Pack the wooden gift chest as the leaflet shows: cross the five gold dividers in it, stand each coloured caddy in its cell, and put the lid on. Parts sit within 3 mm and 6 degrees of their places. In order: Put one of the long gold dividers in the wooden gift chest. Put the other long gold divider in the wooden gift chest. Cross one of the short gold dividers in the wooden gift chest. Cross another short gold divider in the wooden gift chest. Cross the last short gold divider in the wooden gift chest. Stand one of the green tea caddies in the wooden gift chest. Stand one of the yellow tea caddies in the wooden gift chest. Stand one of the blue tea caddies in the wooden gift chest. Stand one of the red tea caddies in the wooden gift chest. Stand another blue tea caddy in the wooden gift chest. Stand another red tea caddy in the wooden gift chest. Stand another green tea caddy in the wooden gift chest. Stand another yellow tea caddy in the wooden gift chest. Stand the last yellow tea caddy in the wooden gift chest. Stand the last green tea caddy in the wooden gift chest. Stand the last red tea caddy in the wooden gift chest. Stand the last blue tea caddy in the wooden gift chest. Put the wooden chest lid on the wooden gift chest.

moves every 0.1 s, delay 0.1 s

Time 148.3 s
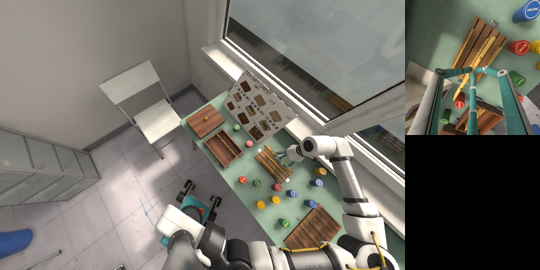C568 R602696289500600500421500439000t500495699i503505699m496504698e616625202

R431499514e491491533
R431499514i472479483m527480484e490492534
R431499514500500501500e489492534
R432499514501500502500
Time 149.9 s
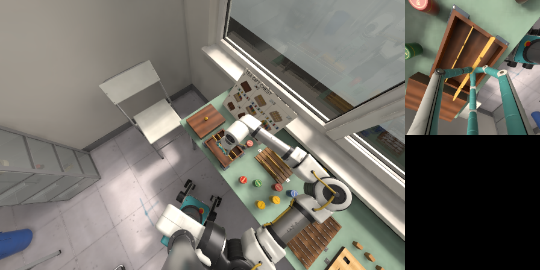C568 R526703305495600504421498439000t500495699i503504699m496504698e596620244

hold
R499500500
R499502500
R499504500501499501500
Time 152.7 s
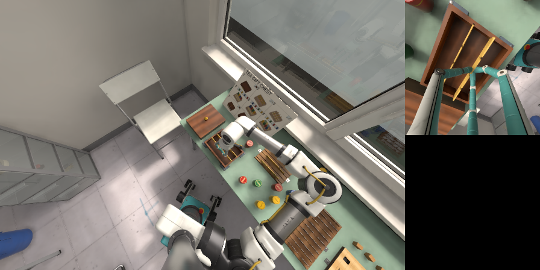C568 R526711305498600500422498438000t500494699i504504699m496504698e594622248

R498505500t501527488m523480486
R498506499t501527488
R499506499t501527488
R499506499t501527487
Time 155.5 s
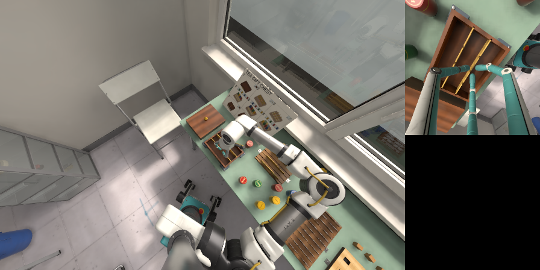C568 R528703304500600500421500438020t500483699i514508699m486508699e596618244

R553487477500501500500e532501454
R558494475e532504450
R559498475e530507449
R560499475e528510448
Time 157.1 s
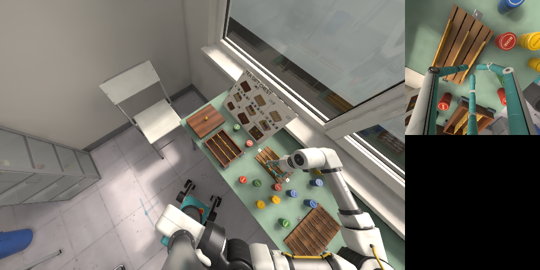C568 R599706276499600501420500439023t500482699i515509699m485509699e618631189

hold
hold
hold
R498507500
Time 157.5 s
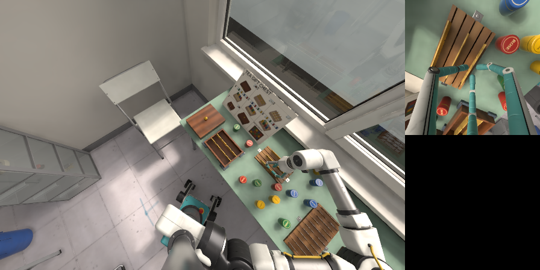C568 R599707276500600500420500439023t500482699i515509699m485509699e618631188

R498515499
R498521499
R499520499
R499514499
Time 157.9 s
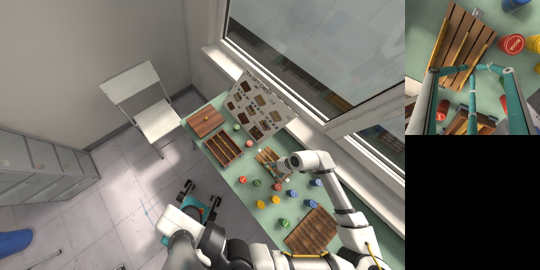C568 R599713276500600500420500439023t500482699i515509699m485509699e619633189

hold
R499501500
Rt500502500i498499500m502499500
Rt500504500i496498500m504498500
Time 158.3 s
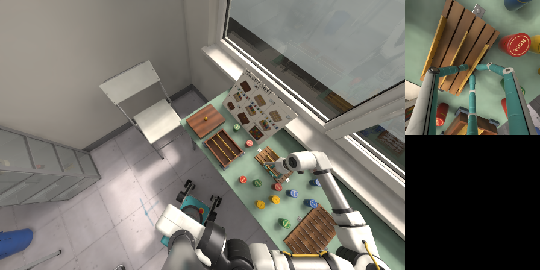C568 R599715276500600500420500439022t500482699i515509699m485509699e619634189

Rm504498500
Rt500504500i496498500m504497500
Rt500504500i496498500m504497500
Rt500504500i496498500m504497500
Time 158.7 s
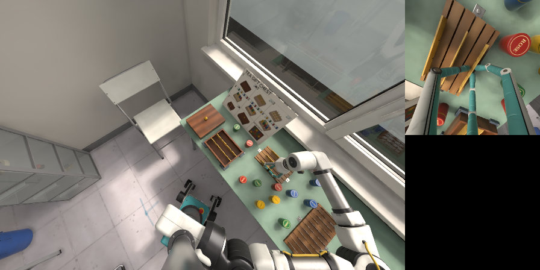C568 R599715276500600500420500439010t500488699i510506699m490505699e619634189

Rt500504500i496498500m504498500
Rt500504500i496498500m505498500
Rt500499500i496497500m501500500
Ri496497500m499500500
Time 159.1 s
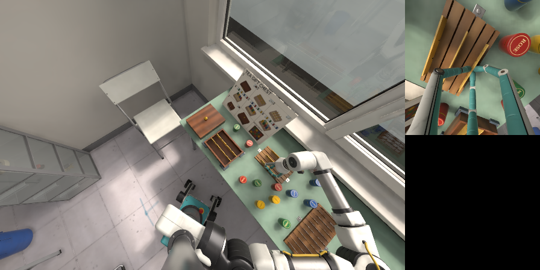C568 R599715276500600500420500439003t500490700i506504700m494504700e619634189

Rt500506498i494496497m507495497
Rt500517494i483490491m520488491
Rt500525490i473484484m530483484
Rt500526488i470482482m532481481
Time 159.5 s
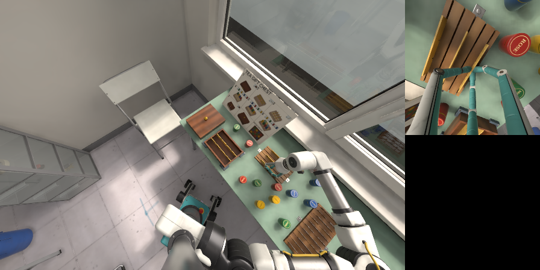C568 R599715276500600500420500439000t500493699i504503699m496503699e619634189

R498497500t500525489
R498489500m531481482
R498477500
R497462500500499500500
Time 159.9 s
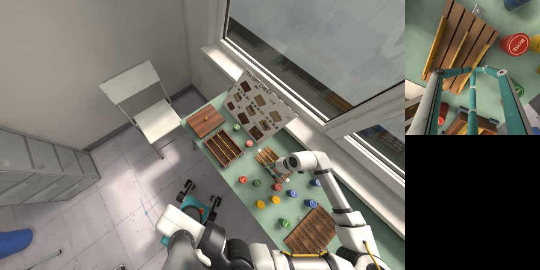C568 R599712276500600500420500439000t500493698i503503699m496503699e619633189

R494452502500498500500e497483504
R484456509499491500500
R472466516499484500500
R463481521499479500500
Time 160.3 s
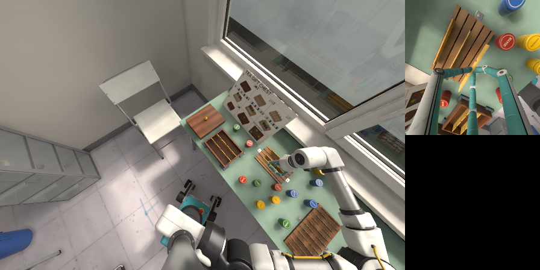C568 R595698278500600500426500433000t500493698i503503699m496503699e617627192

R460490522500478500500
R460496522500477500500
R461498522500477500500
R462499521500477500500e493496532
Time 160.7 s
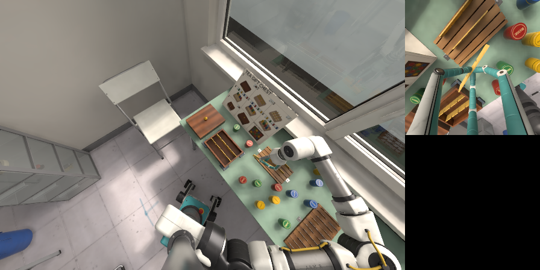C568 R582696285500600499446500416000t500493698i503503699m496503699e615624203

R463499520501477500500e492495530
R464499520501477500500e491495530
R465499519501477500500
R465499520500477500500
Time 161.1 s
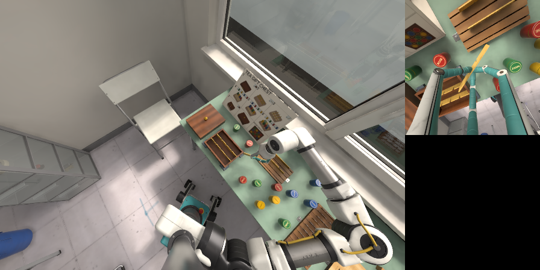C568 R570696292500600500471500404000t500493698i503503699m496503699e612622214

R465499519500477500500
R464499519500477500500
R464499519500477499500
R465499519501477499500
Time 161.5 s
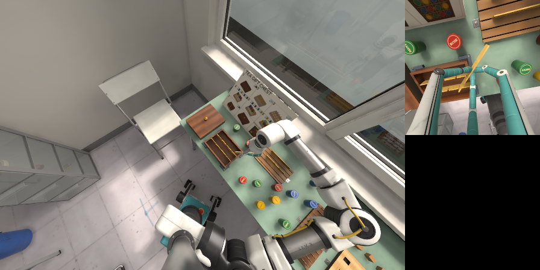C568 R558696299501600500498500400000t500493698i503503699m496503699e608621226

R464498520501477498500e482496532
R464499520501476498500
R463499520501477498500
R462499521501477499500
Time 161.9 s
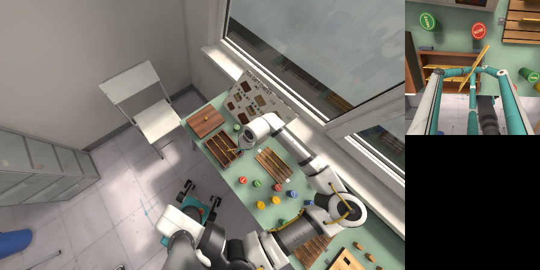C568 R547696306503600501525500403000t500493698i503503699m496503699e601620237

R461499521501477499500
R459499522501477499500
R457499523501478498500
R455504524501481498500
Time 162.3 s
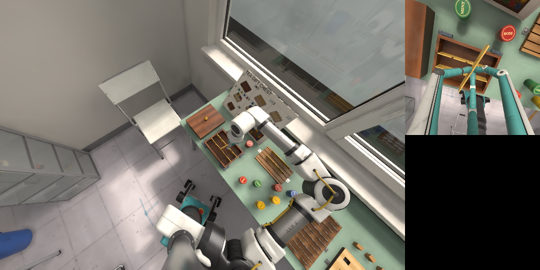C568 R534696313504600502550500413000t500493698i503503699m496503699e593620248

R456510524501486498500e468503533
R467518518501492499500
R480521511
R491517504502499500500
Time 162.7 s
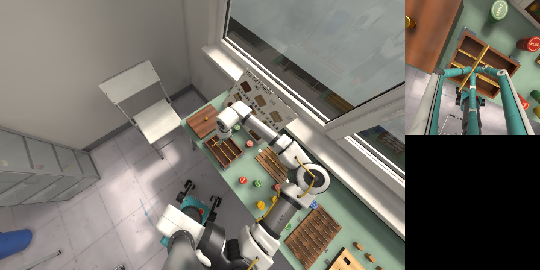C568 R523701320505600503560499420000t500493698i503503699m496503699e584621257

hold
R498502499501500500500
hold
hold
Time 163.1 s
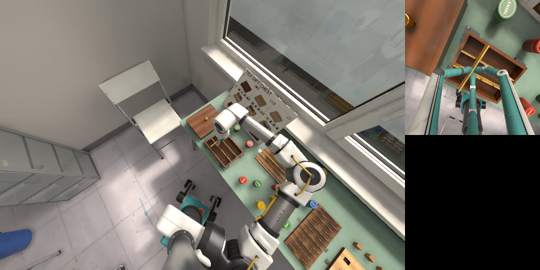C568 R522704320505600504561500420000t500493698i503503699m496503699e584622258

R499499500
R499499500499500500500
R500500501498499500500
R500501501497499500500
R499502500
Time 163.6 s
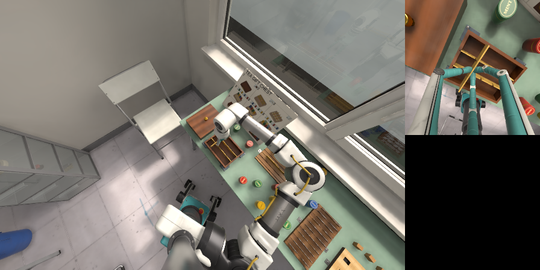C568 R522704320505600502561499421000t500493698i503503699m496503699e584623258

R498503500
R498504499
R499505500501500499500
R499505499
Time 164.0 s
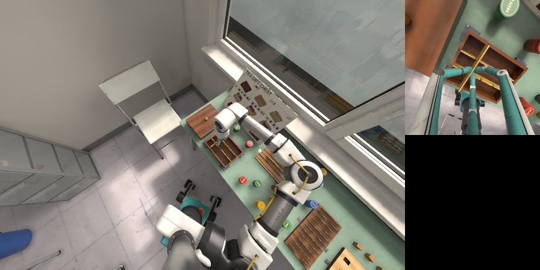C568 R522705320505600502561498421000t500493698i503503699m496503699e583624259

R498504499
hold
R497501499
R498501499499500501500
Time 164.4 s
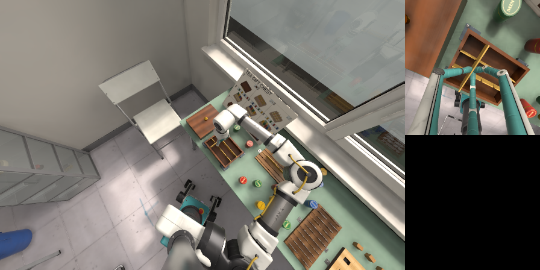C568 R522707320506600502561498421000t500493698i503503699m496503699e583624259

R499501499498500502500
R500502500498500503500
R500502500497500503500
R500503501497500504500
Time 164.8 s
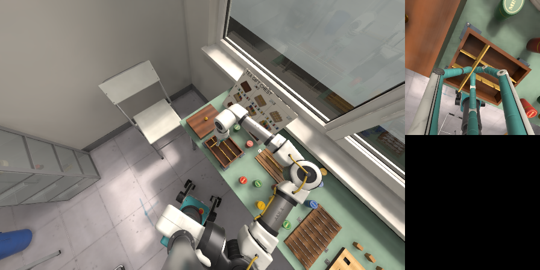C568 R522708320503600500561498421000t500493698i503503699m496503699e584626259

R501503501497500504500
R500504501
R500505500
R499506500
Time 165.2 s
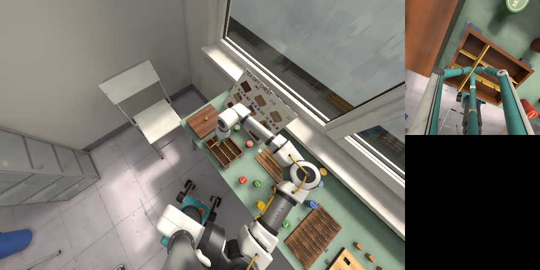C568 R522709320499600497561498421000t500493698i503503699m496503699e585628259

R499507500
R499507500
R499506500
R499506499
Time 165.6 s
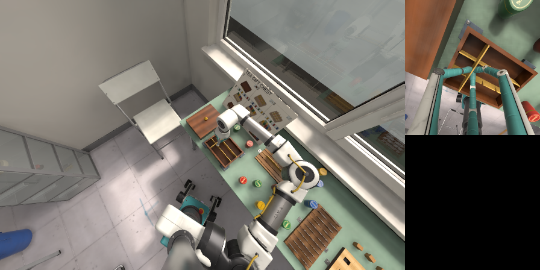C568 R522712320499600497561498421000t500493698i503503699m496503699e585630259

R499506499
R499506499
R499506500
hold
